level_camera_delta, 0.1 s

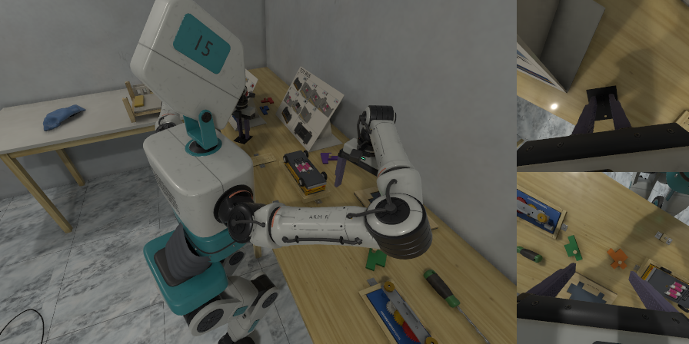R 274 573 555, 0 100 0, -61 0 79, 128. L -108 731 1171, 0 100 0, 85 0 -52, 30. Base. Camera 1506, -3 65 76, 100 5 0

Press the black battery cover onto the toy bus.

R500500500 L500500500500500500470 B500500500
